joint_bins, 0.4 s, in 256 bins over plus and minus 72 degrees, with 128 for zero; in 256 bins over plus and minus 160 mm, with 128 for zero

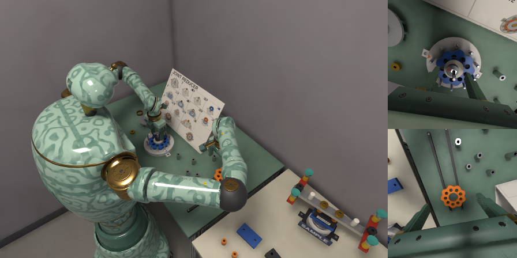R joints 107 54 -101 112 -118 102 -154, 446 -251 162, 0 0 -100, 0 100 0, 110. L joints 90 38 -100 128 108 -99 132, 349 127 77, 0 1 -100, 18 -98 -1, 60. Torso joints 336. Base. Camera -17 -697 1002, 42 57 -71, 80 -59 0

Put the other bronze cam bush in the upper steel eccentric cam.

128 128 128 128 128 128 128 255 135 152 133 134 140 123 98 139 128 128 128 128
